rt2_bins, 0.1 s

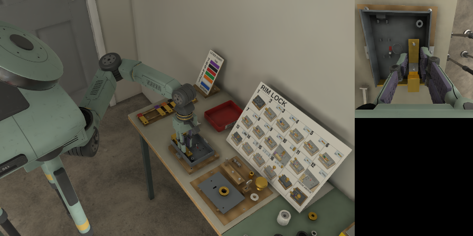R 585 -158 60, -7 -12 -99, -99 10 5, 25. Base. Camera 21 -814 1106, 43 55 -72, 77 -63 -1

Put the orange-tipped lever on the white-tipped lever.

0 131 134 135 128 128 128 191 128 128 128
